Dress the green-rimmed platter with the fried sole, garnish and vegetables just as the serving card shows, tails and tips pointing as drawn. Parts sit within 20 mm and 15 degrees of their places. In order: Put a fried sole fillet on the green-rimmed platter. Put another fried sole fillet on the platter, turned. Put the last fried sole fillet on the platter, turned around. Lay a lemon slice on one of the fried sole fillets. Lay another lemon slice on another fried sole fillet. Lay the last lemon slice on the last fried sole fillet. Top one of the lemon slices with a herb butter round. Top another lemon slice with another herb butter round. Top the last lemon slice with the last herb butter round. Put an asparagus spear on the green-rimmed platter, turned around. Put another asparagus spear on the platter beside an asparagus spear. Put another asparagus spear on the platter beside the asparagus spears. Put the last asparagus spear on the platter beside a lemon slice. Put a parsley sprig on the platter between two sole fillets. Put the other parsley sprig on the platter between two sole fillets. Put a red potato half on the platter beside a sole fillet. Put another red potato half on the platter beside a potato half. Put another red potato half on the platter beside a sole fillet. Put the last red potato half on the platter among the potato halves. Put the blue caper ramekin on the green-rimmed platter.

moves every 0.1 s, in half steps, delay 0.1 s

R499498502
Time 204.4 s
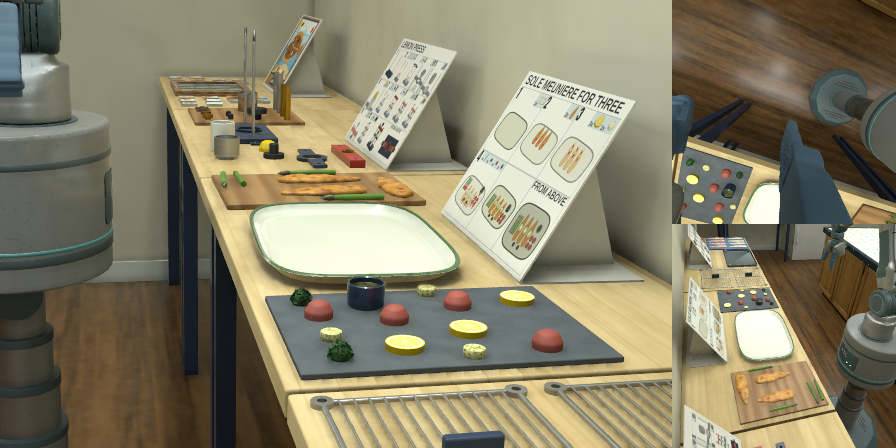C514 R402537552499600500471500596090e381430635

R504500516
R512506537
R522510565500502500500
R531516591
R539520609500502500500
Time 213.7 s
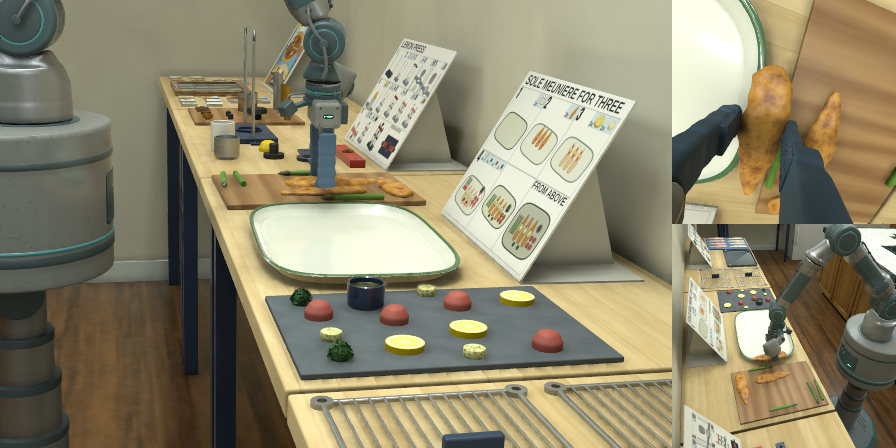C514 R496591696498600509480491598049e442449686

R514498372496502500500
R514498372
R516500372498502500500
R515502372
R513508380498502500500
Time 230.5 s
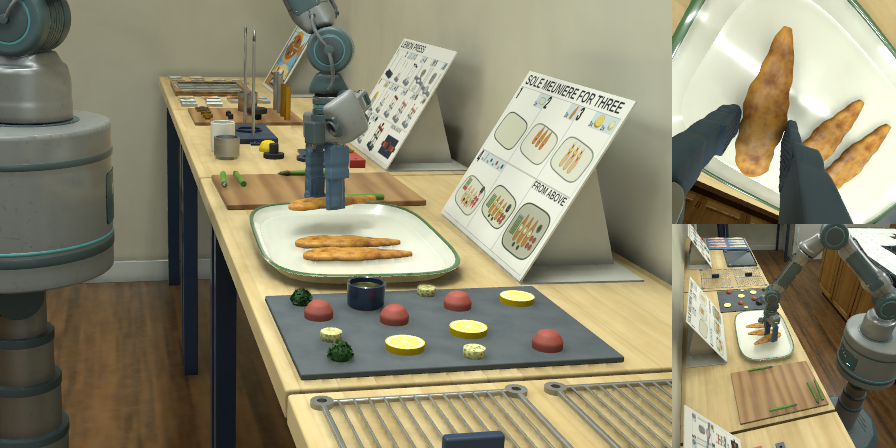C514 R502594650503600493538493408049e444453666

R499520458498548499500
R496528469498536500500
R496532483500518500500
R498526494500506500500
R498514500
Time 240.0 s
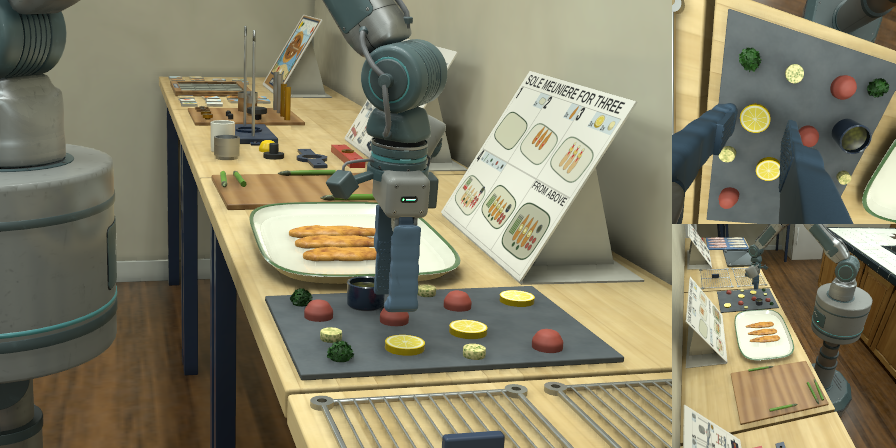C514 R521593529498600509483491598053e463461553

R506522494
hold
hold
R498496502
hold
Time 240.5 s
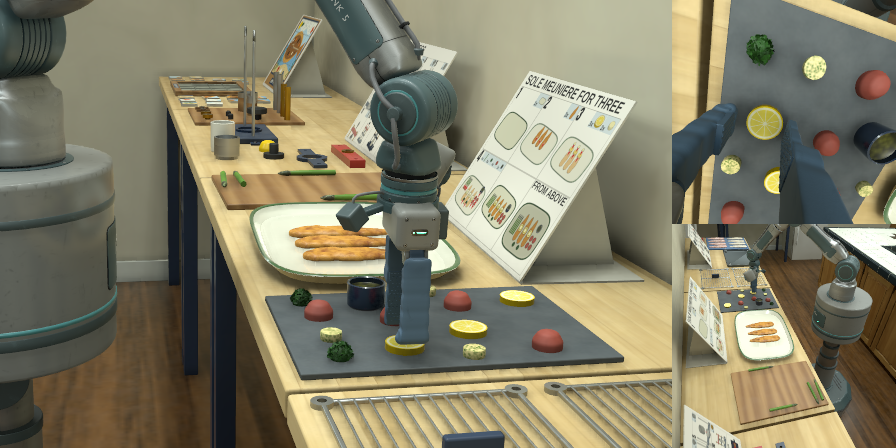C514 R522597528499600508483492598053e465463552

hold
R498496500
R498496498
hold
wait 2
R498500502
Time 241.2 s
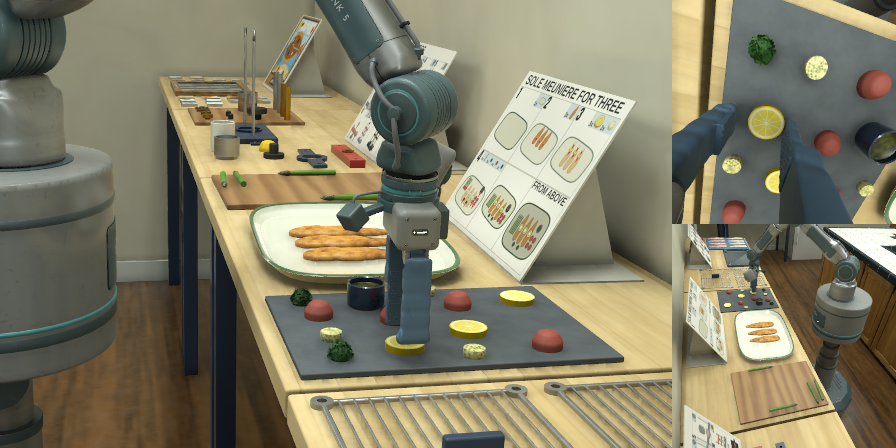C514 R522597527499600508483492598053e465463552

R498504504502500500500
R498506506
R498508504
R498510502
R498510502
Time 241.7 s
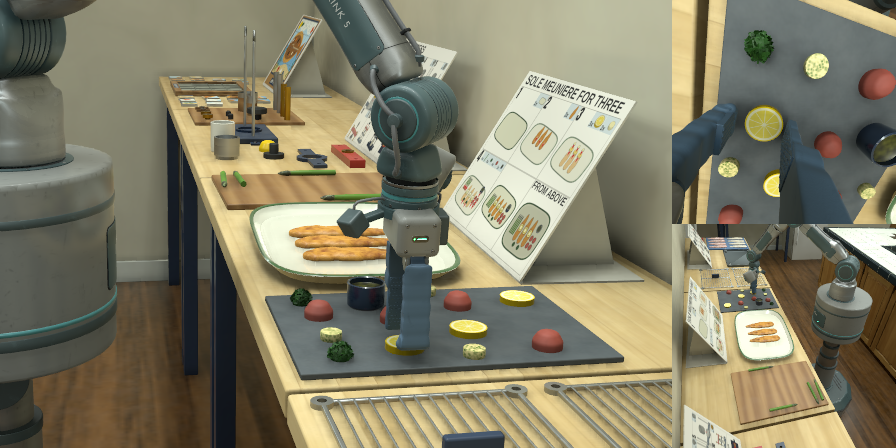C514 R522600528498600509483491598053e466465552

R496508502
R498506502
R498508500
R498508500
R498508502
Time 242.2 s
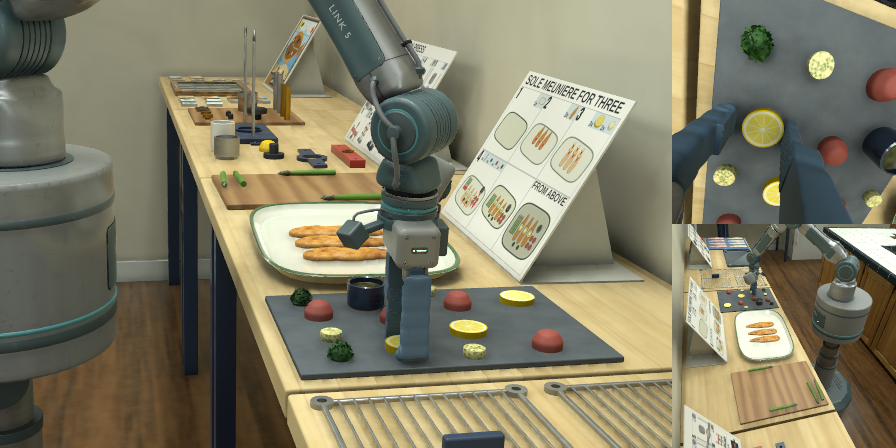C514 R522602528499600509483491598053e467466551

R498496502
hold
hold
hold
hold
hold
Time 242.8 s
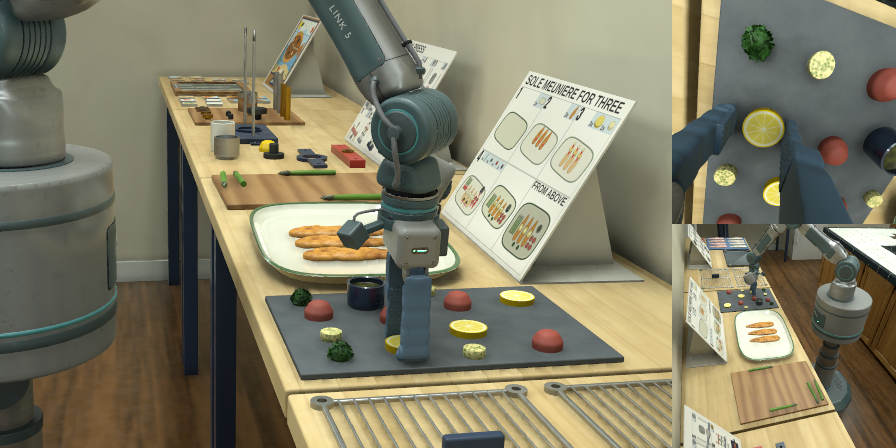C514 R522602528499600509483491598053e467466551

R496498500500500500485
hold
hold
hold
hold
R498496502502500500494
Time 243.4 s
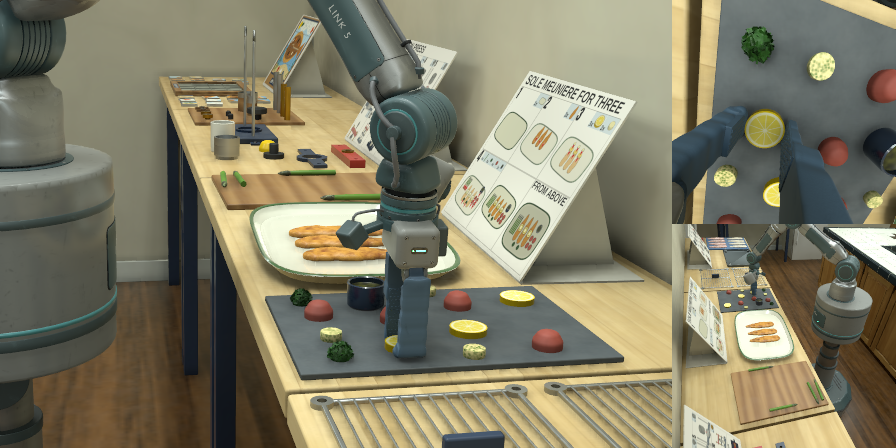C514 R522602528498600509483491598042e466466551

hold
hold
R498474506
R496450516
R491438550
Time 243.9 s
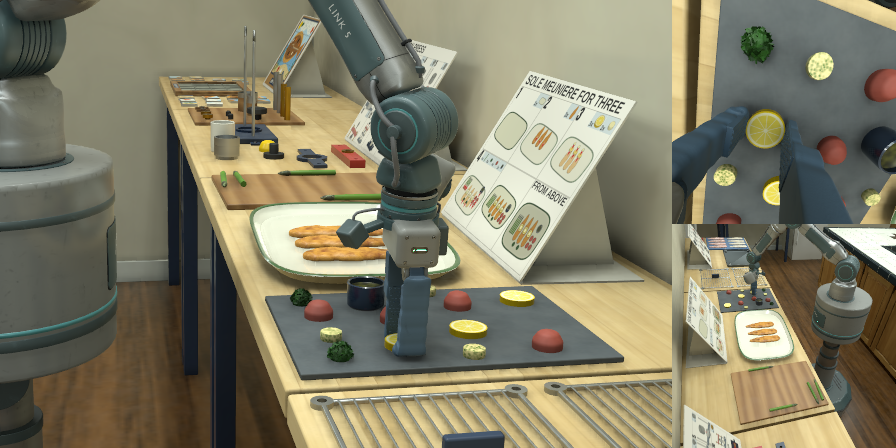C514 R522599529499600510483490598041e465463553

R484444588
R483460617
R480476628
R480490630
R481494632
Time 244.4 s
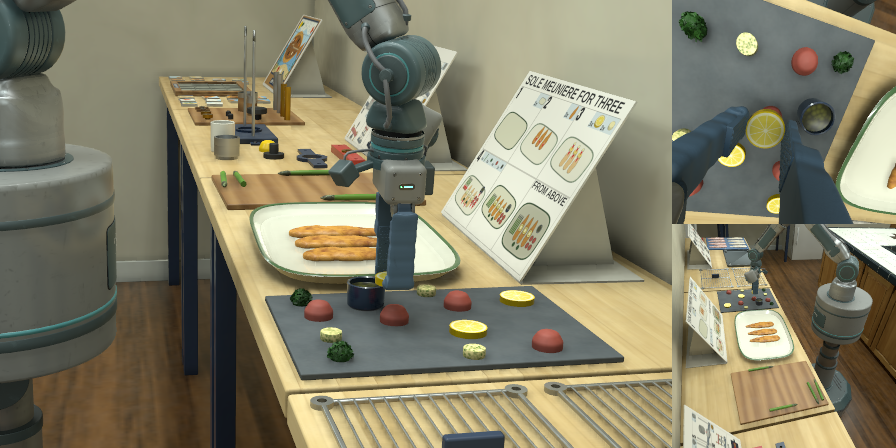C514 R519588556499600509483491598041e461450570

R479498632
R479498634
R481496634
R481496634
R481500630
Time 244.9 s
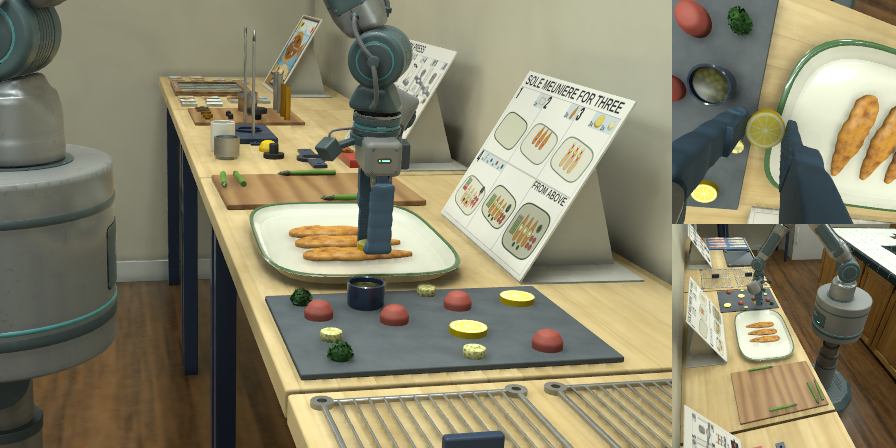C514 R514588595498600509483491598041e459446590

R481502626
R483508614
R485514596
R490524568
R494528540
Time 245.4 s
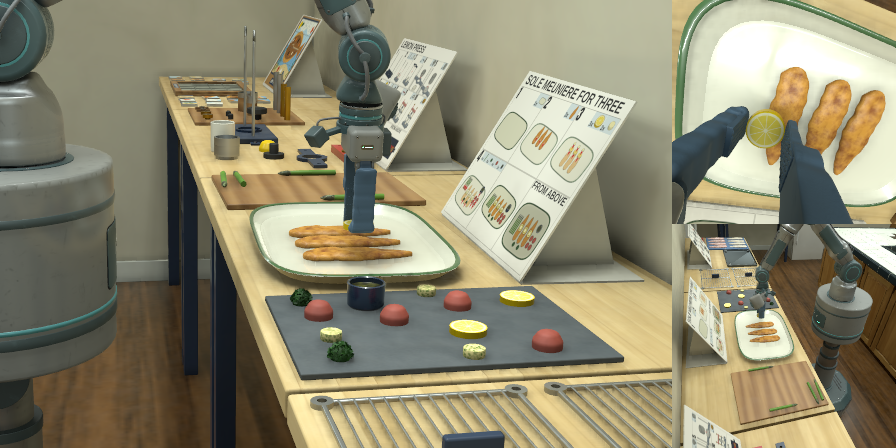C514 R510591621498600509483491598041e459448606

R496520518
R498506506500502500500
R498498500
R498496498500500500500
hold
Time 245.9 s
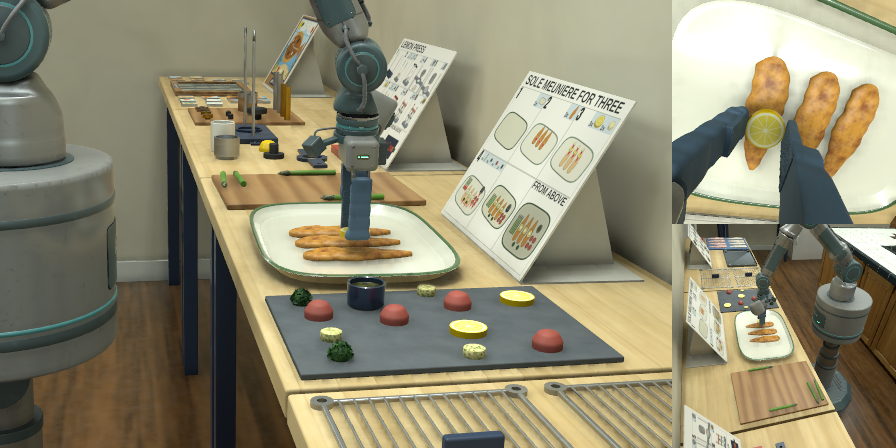C514 R510595625498600509484491598041e461450607

hold
R502500498
R502504498
R502510498
R500516500
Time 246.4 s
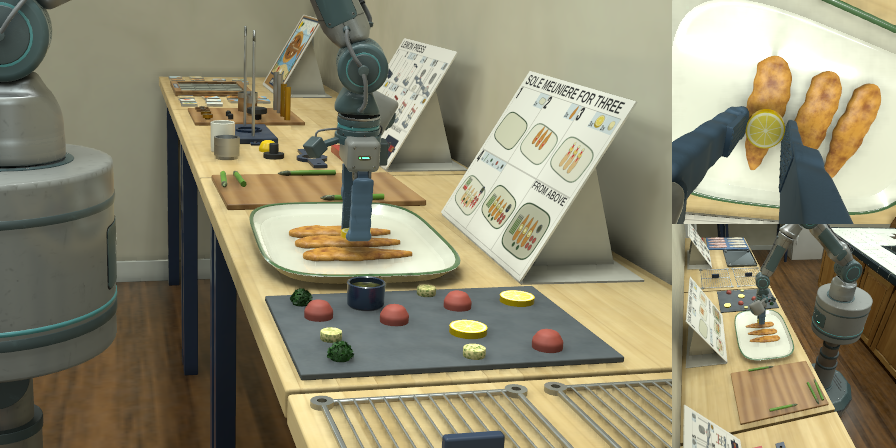C514 R510596625498600509483491598041e462451607

R498518500
R498514500
R498506500
hold
hold
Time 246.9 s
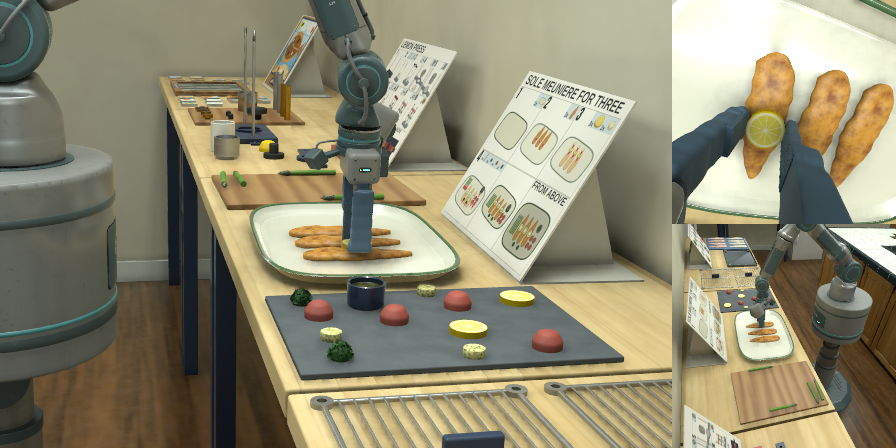C514 R510599625498600509483491598041e464453608

R498498498498500500516
hold
R498496500
hold
hold
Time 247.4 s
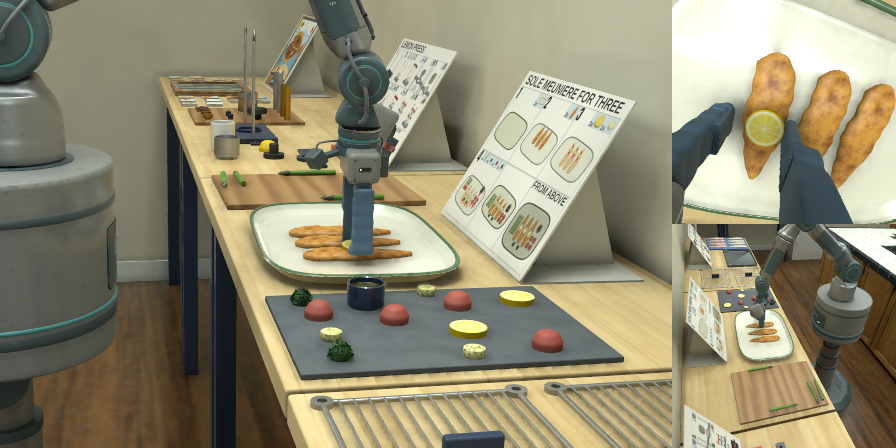C514 R510599625498600508483491598057e464453608

hold
R498494500
R498484502500490500500
R498474504500478500500
R500476508500460498500
R499484512500444500500
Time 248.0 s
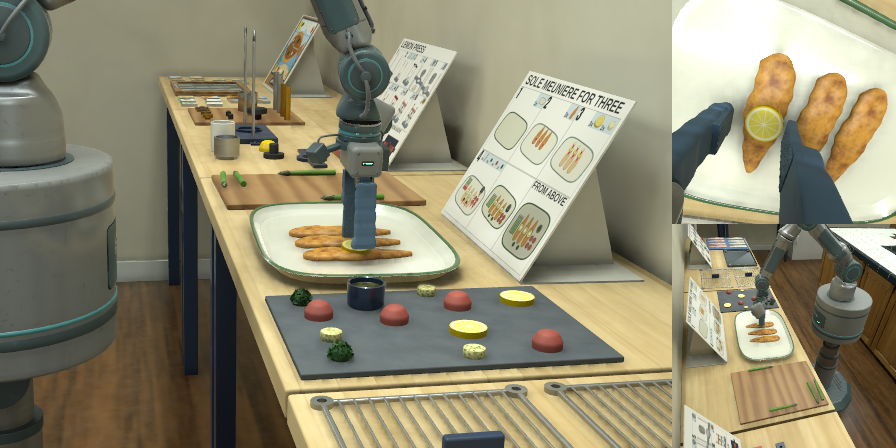C514 R510596625497600508472492596057e462451608

R499488516500434500500
R501490517500428500500
R500492515500426500500
R500496514500428500500
R501496514500428500500
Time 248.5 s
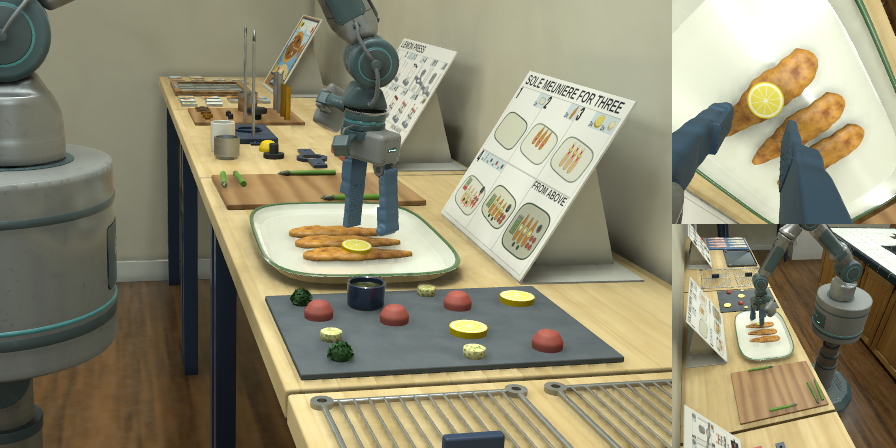C514 R511593629494600505419492559057e462452611

R501496516500428500500
R501496516500428500500
R501498515500428500500
R501498515500428500500
R500496514500428500500
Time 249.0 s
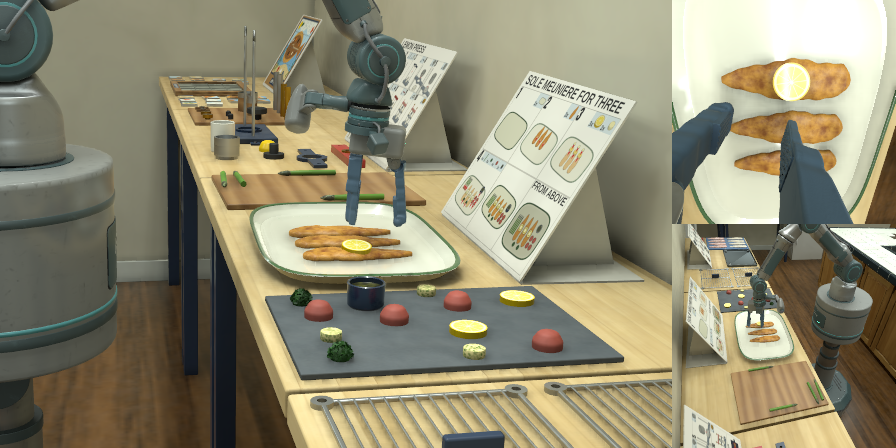C514 R512593634492600500401492494057e462453616

R502498514500428500500
R503498514500428500500
R502498515498428500500
R501498513499428497500
R501500514501428498500
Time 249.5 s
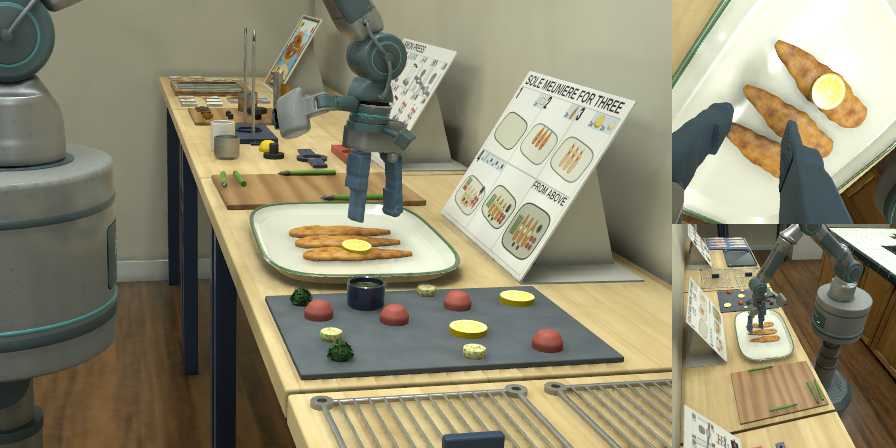C514 R513593638494600494427491432057e461454620

R502500514500428500500
R503502514500428500500
R503502515500430500500
R502502512500438500500
R502504510499448498500
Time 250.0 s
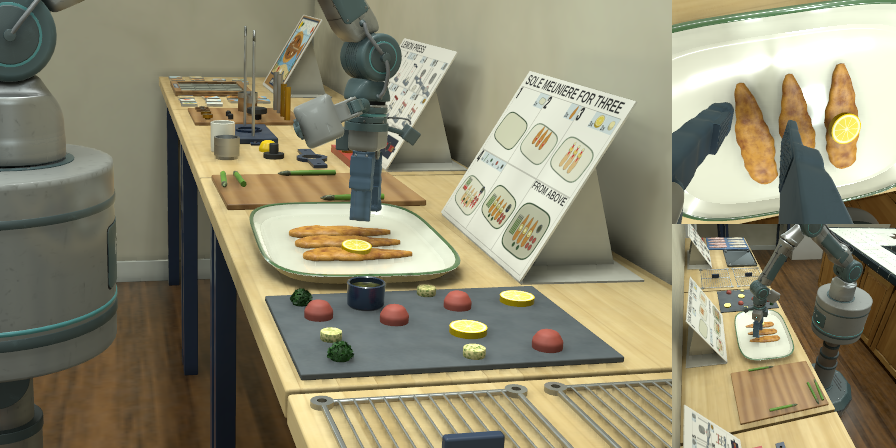C514 R514594642498600492486492401057e461455623

R500508508501460498500
R499510506502472500500
R500506502500486500500
hold
R498498498
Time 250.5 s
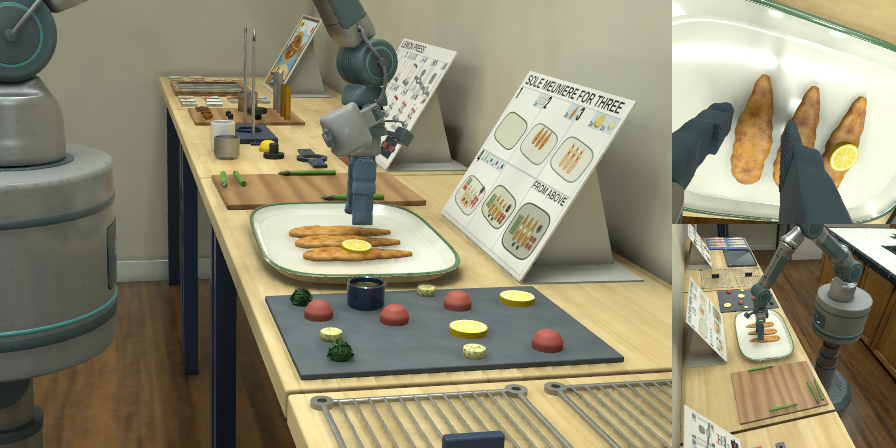C514 R514597644501600492514492401057e461456624

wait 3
R498498498
hold
hold
R500498500500498500500
R500500504500496500500
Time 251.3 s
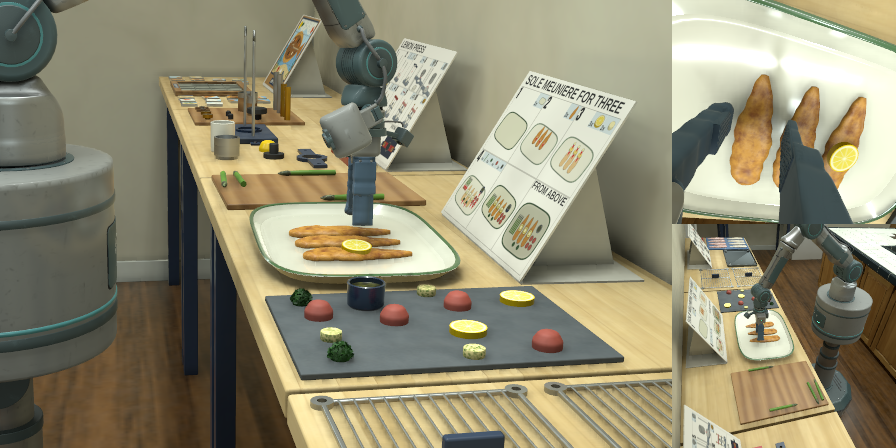C514 R514597644501600492514492401057e461456624

R502500508500496500500
R504498510500496498500
R504498510500496498500
R500502506500496500500
R500508500
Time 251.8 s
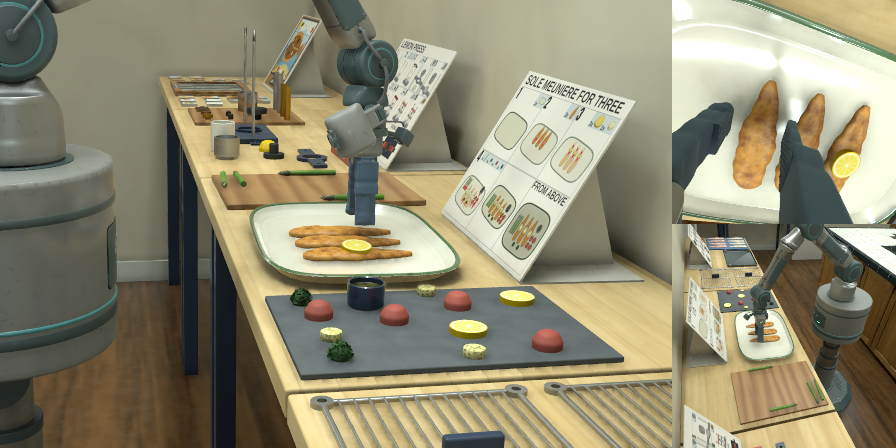C514 R515598646501600492518492402057e461458626

R500510498
R498508498
R498508498
R498510498
R498510498
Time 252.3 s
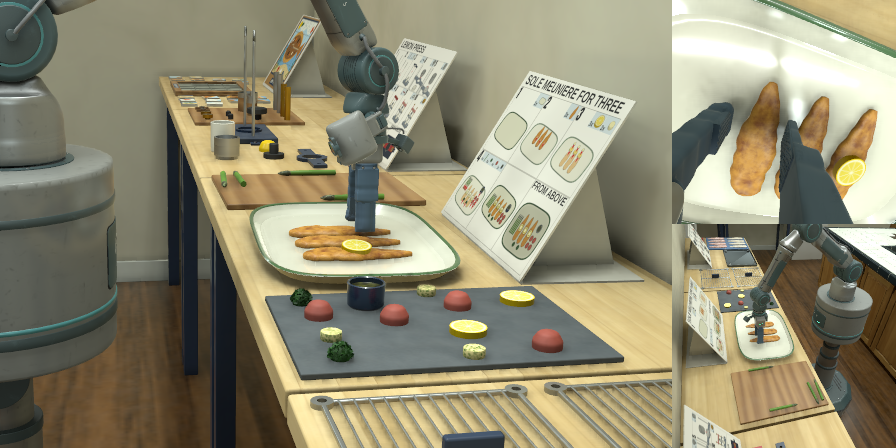C514 R515601646501600492518492402057e463460626

R498508498
R498506498
R498504498
hold
hold
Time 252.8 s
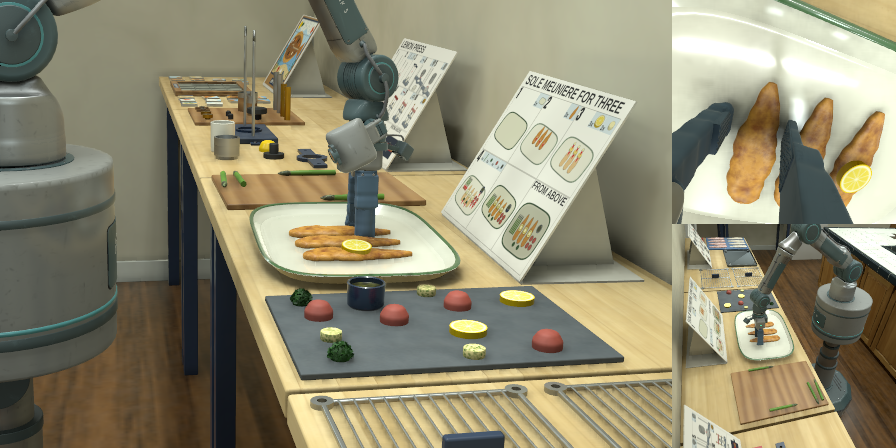C514 R515603646501600492518492402057e464461627

hold
R498498502500500500481
R498498506
hold
hold
hold
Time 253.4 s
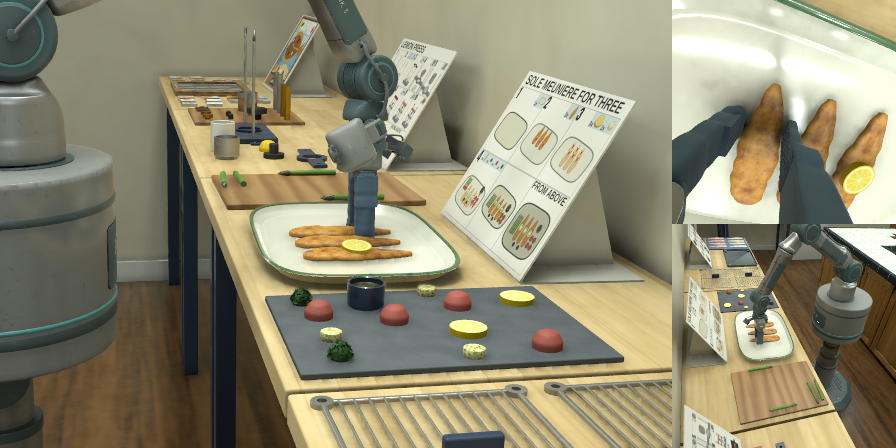C514 R515603647501600492518492402044e464461627

hold
R498496498502500500492
hold
hold
R498498500500500500504
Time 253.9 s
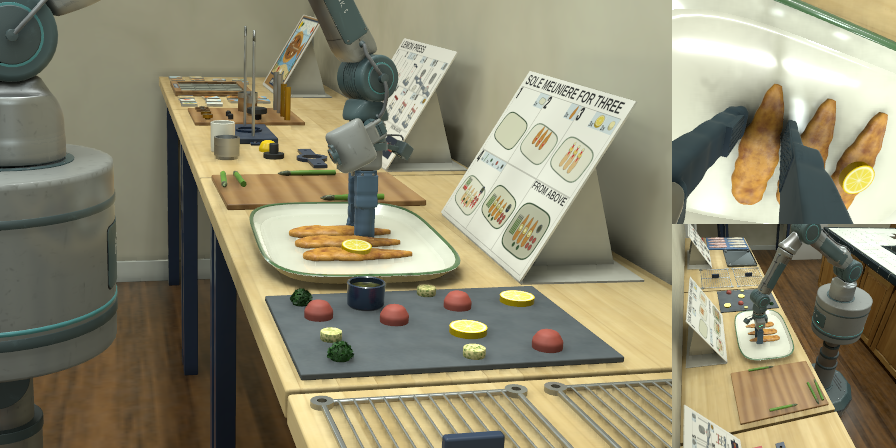C514 R515603647501600493518492402042e464461627

hold
hold
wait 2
R498492498
R498486500
R498488506
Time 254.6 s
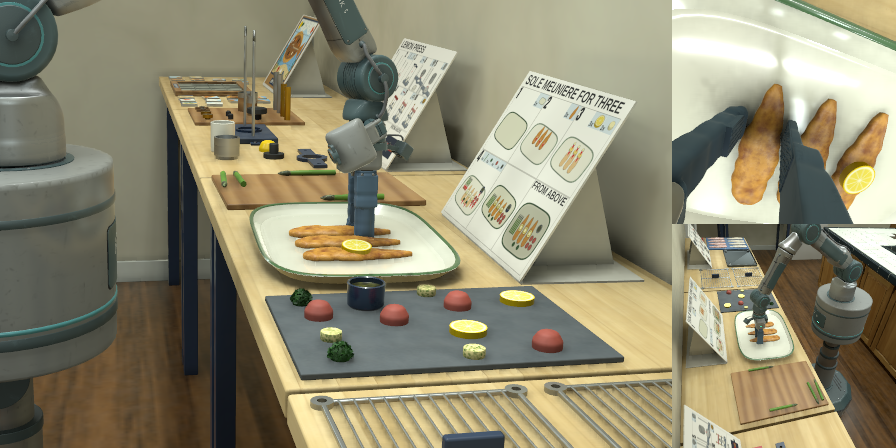C514 R515602647501600492518492402042e463460627

R496496510
R498504508
R498506502
hold
hold
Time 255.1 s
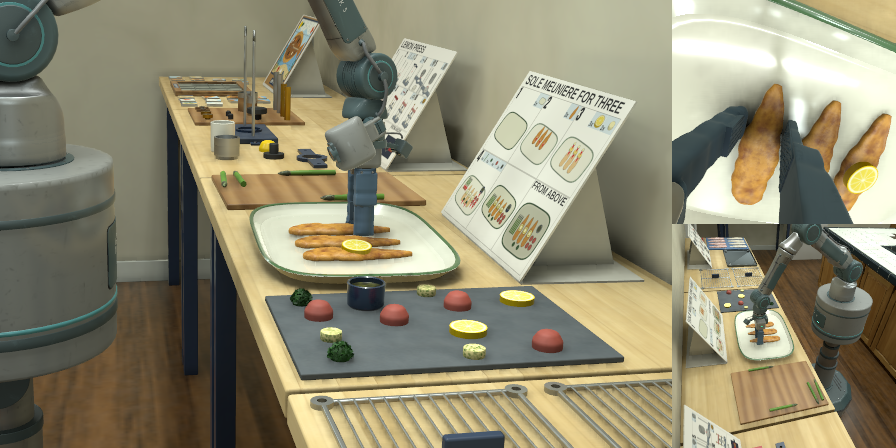C514 R515603649501600492518492402042e463461628

hold
R498498500500500500515
hold
R498496498
hold
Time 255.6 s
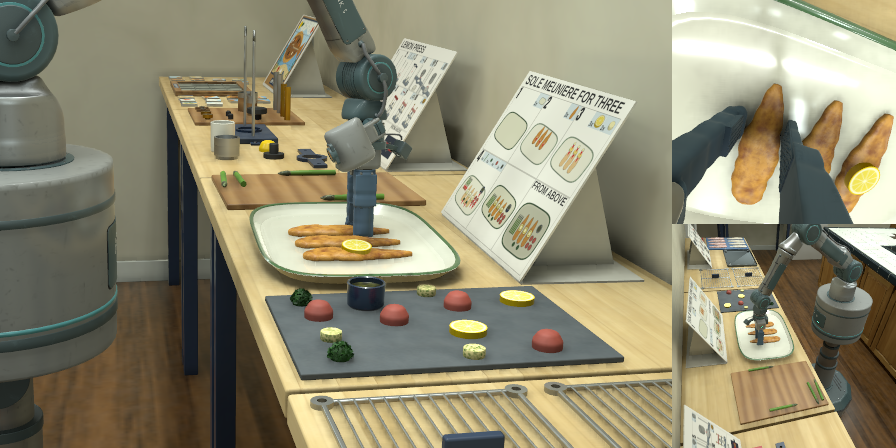C514 R515603649501600492518492402057e463461628

hold
hold
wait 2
R500484498500502498500
R502464494500504498500
R511448476500516500500
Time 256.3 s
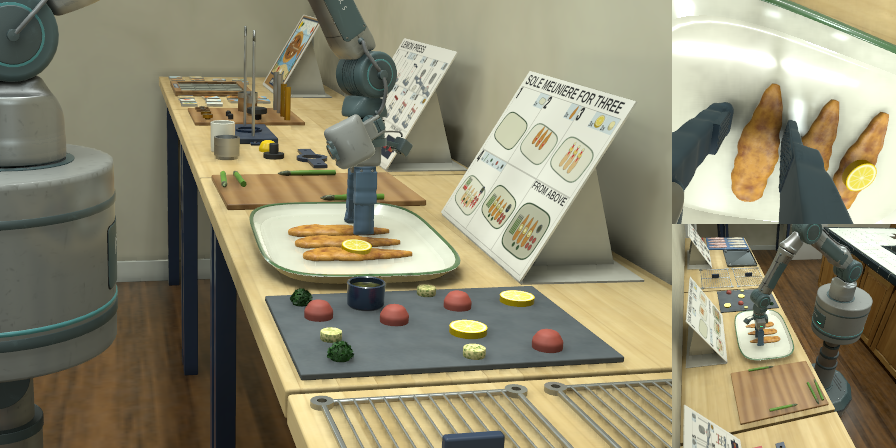C514 R515599649502600492517492402058e462459627

R525442446500540502500
R538450421500558500500
R545468408500566500500
R549482404500570500500
R549492404500572500500
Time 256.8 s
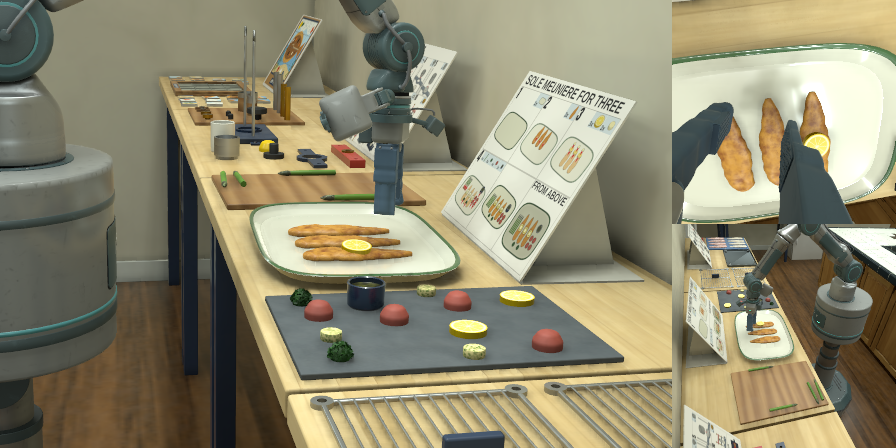C514 R525589628497600493465492406058e464455614

R547496406498572501500
R547498405498570501500
R548498407500570500500
R548498406500570500500
R548498405500570500500
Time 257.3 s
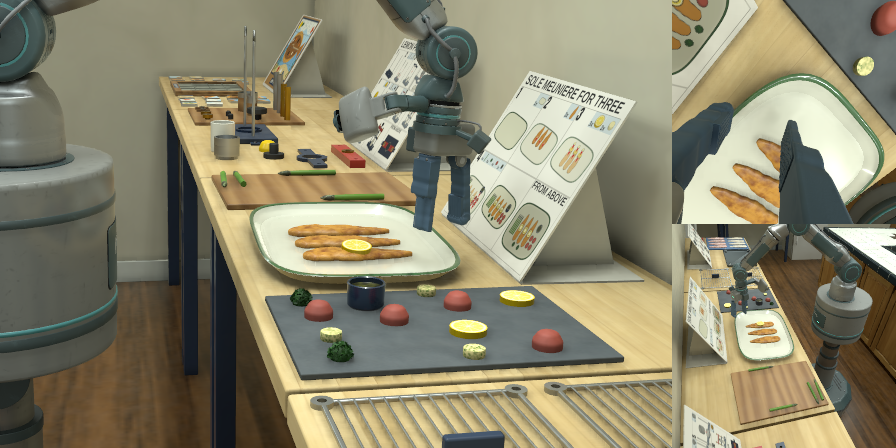C514 R539589603492600496414491449058e472461598

R548498407498570499500
R546500408498570500500
R544504410500568500500
R544510418500562498500
R537518428500556498500
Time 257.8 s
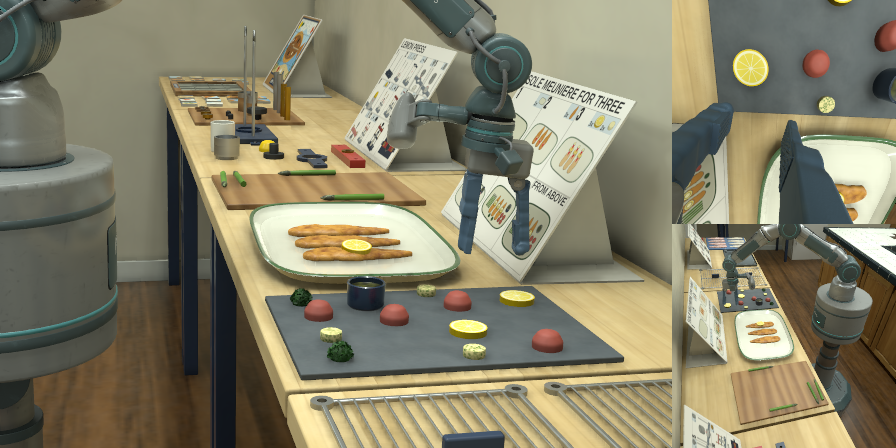C514 R552590578491600502401491512058e479472583

R527528445497542499500
R516534467499526498500
R509528486499512498500
R502512496499504498500
hold
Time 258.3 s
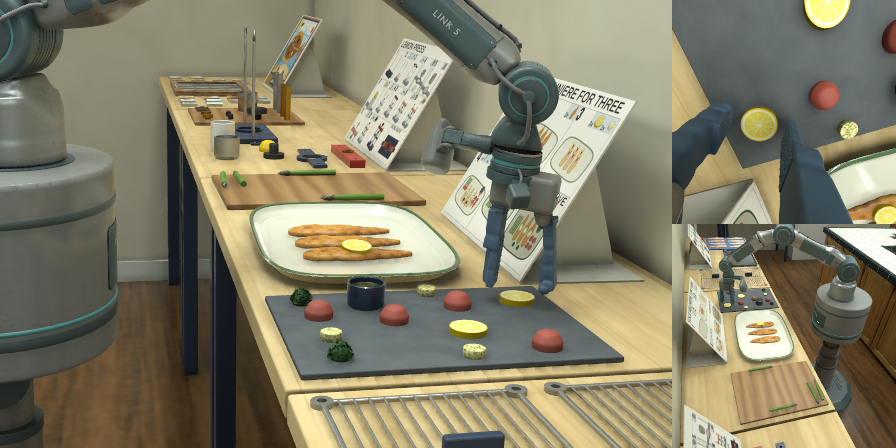C514 R557598569491600503407491534058e483481578

hold
hold
hold
R497498502
R495498503
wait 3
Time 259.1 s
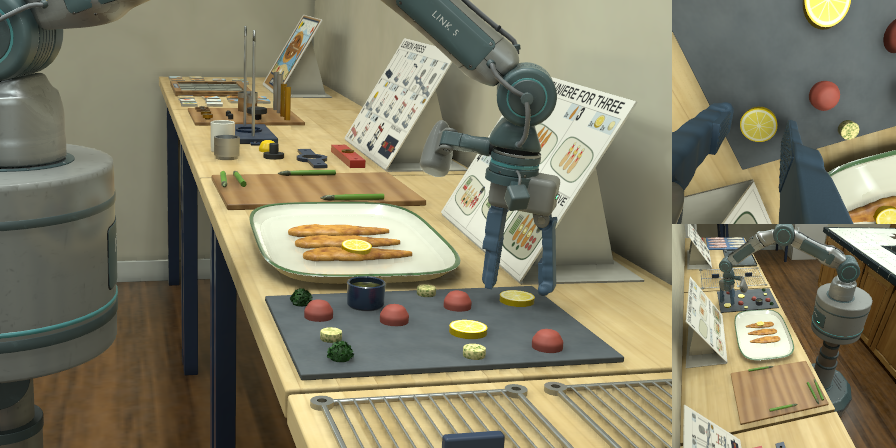C514 R557598569492600503406491534058e482481578

R505500504
R508504507
R505512504
R501516502
R498516501
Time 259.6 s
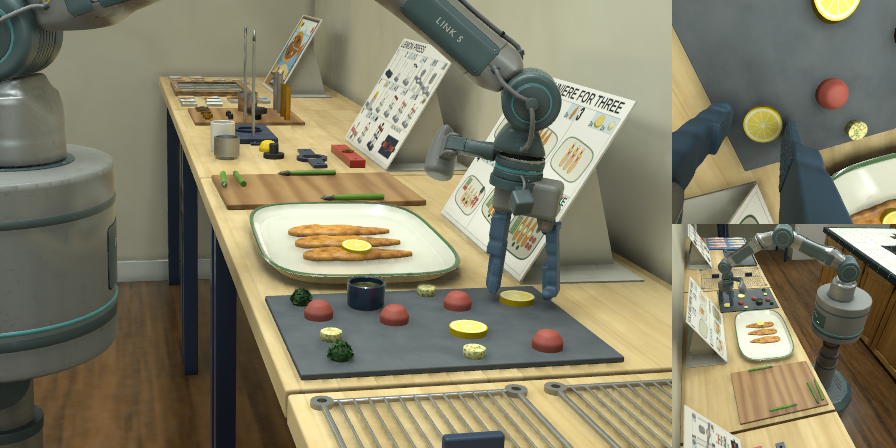C514 R558600570492600503406491534058e484484578

R497512502
R497506502
hold
hold
R497500502500500500481
hold
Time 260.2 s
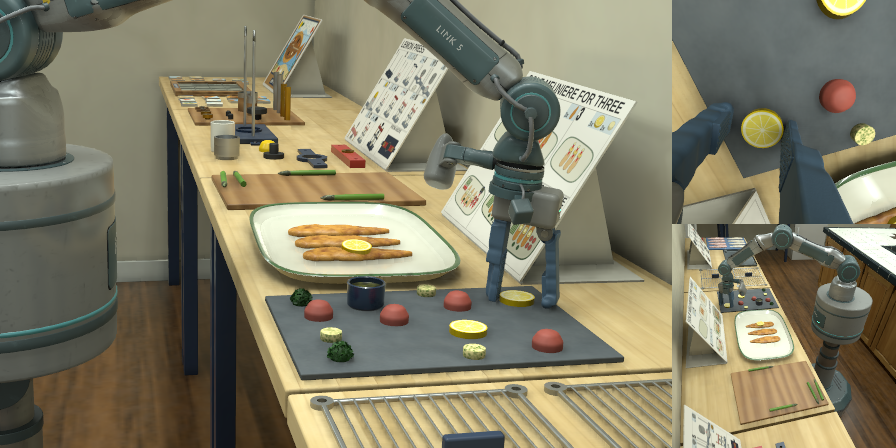C514 R558602570492600503406491534057e484485578

hold
hold
hold
hold
R496500500500500500494
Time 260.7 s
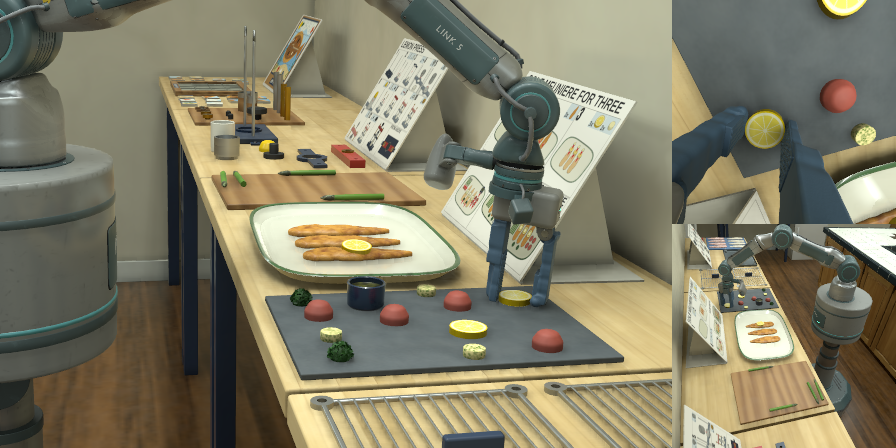C514 R558602570492600503406492534042e484485578

hold
hold
hold
hold
R492478507
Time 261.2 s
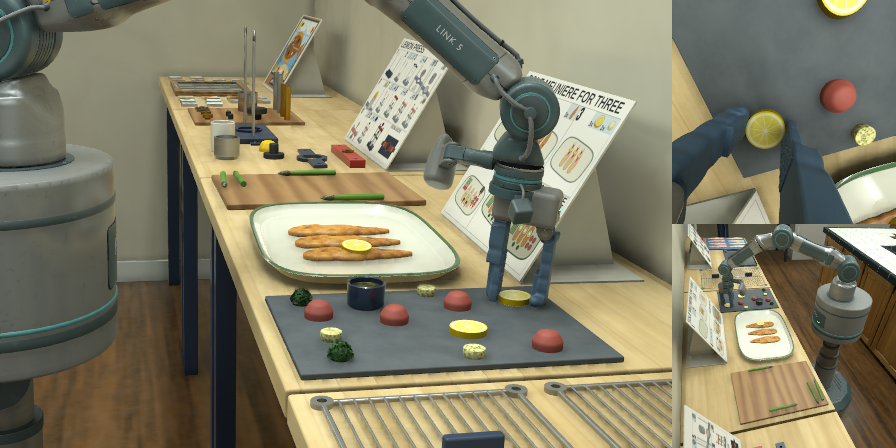C514 R558602570492600503406492534041e484485578

R484456516
R464446541
R441456570
R426470589
R420482596
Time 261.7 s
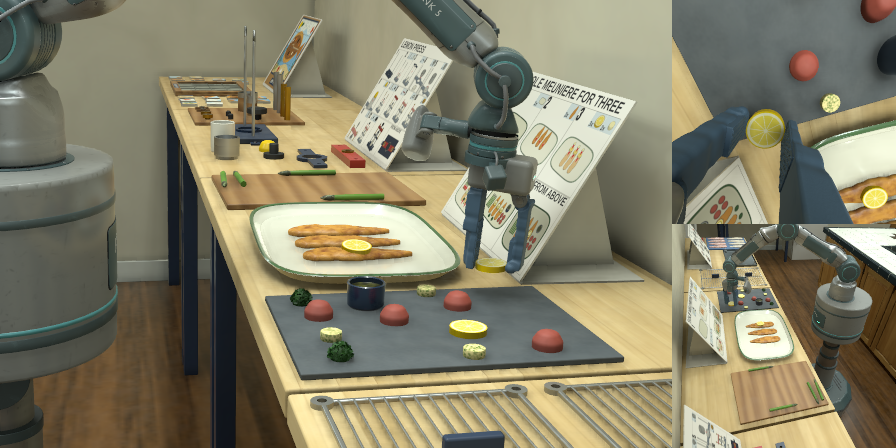C514 R547592583493600502406493534041e477468586

R417492599
R418496601
R416498602
R415498600
R415498598
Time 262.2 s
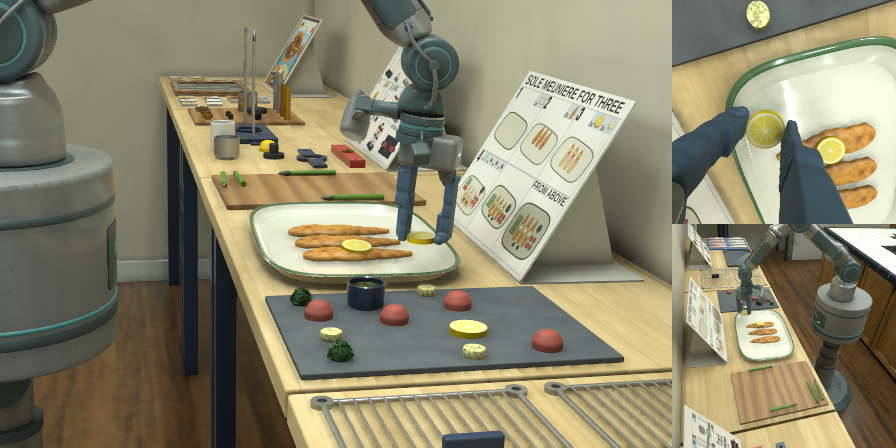C514 R523592613493600502406493534041e467455601

R416498598
R423502594
R430506585
R442516570
R457522551
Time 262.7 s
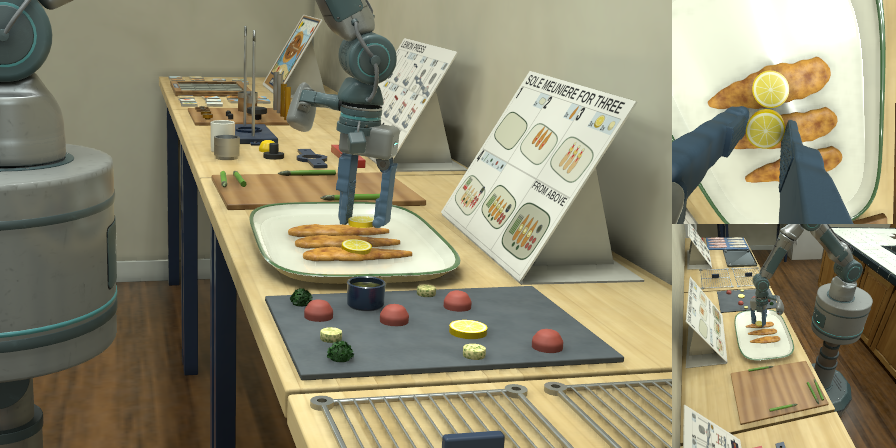C514 R505595635493600502406492534041e460451615

R476528527
R491526509
R500516500
hold
hold
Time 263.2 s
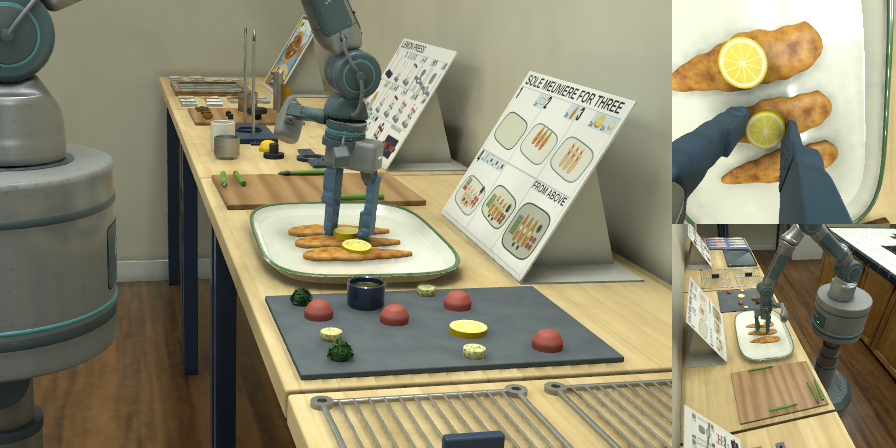C514 R503599638492600503406492534041e461454618

hold
R497498499
hold
R498498497
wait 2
R499498498
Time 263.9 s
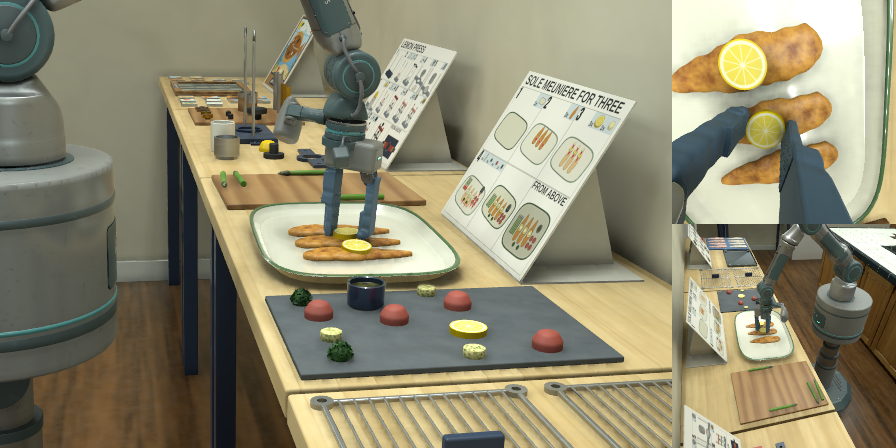C514 R503600637492600503406492534041e461454618

hold
R499498498500500500512
hold
R497496499
hold
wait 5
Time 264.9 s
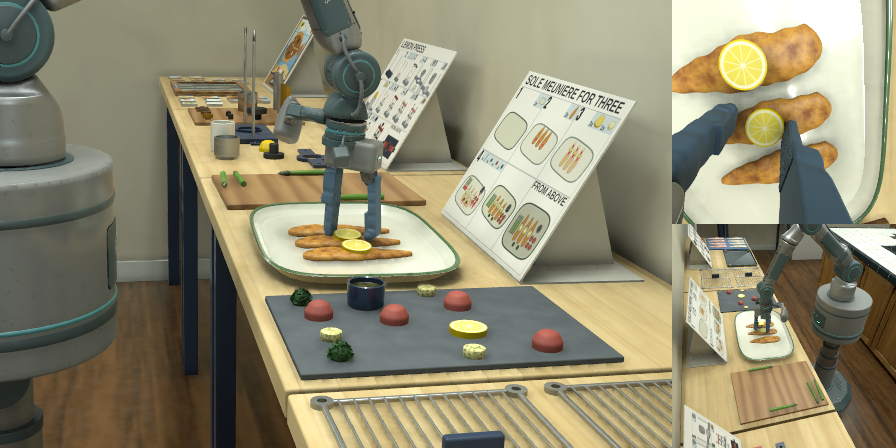C514 R503599637492600503406492534053e461454618

hold
R499494498
R502476495
R505460484500502500500
R515454453500504500500
R526460421501506502500
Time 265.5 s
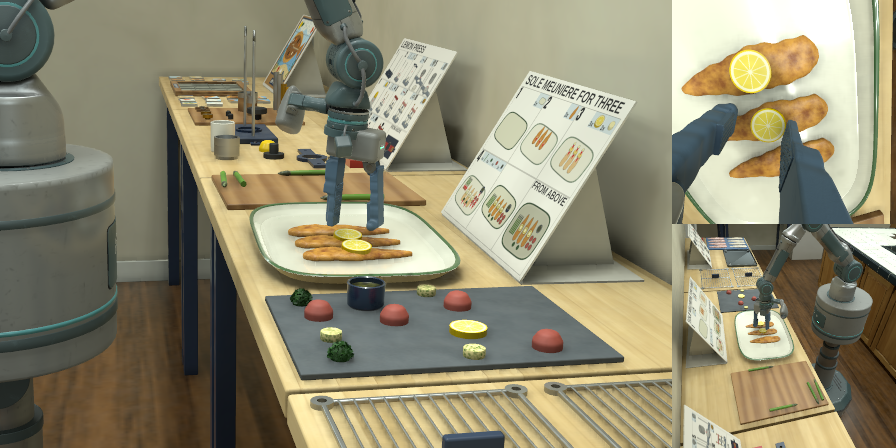C514 R505592631492600503407492536053e459449614

R536472396501508502500
R540484386500510500500
R540492383499510498500
R541496382497508499500
R541498382497508500500
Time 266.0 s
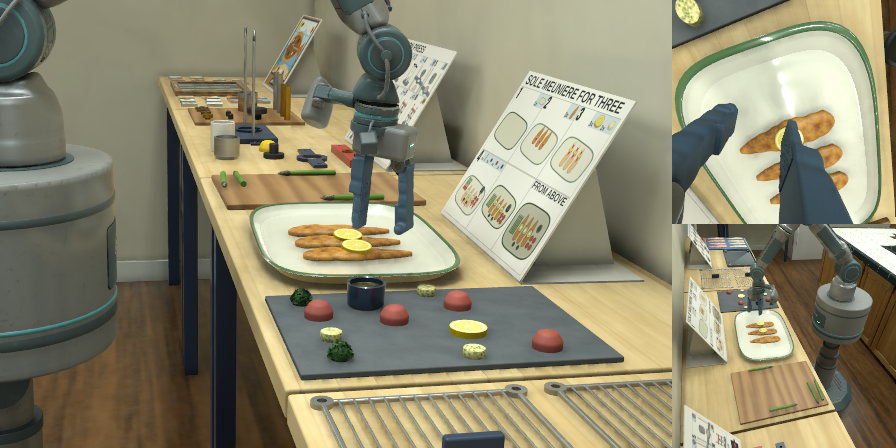C514 R517589600492600504410491543053e462449596

R541500383497510500500
R540500384499510498500
R541498384499508498500
R539498383497508500500
R541498384497510500500
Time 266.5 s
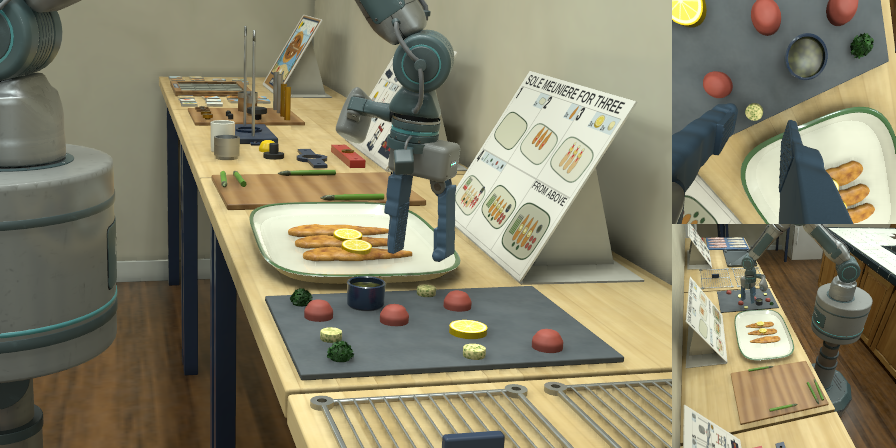C514 R527589571492600505414491550053e467455578

R540502388499510498500
R539508394499508499500
R533516407497506500500
R526524424497506500500
R517532452
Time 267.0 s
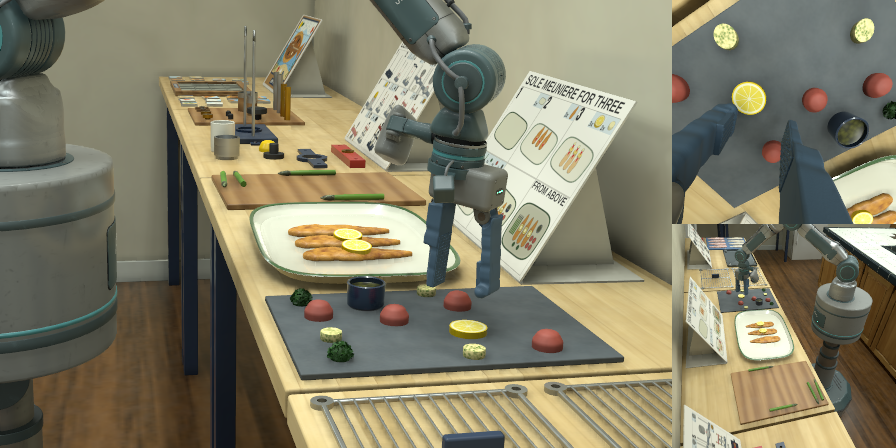C514 R537593542492600506418490557053e472467563

R508534474497502497500
R503522491
hold
hold
R497496503500500500500
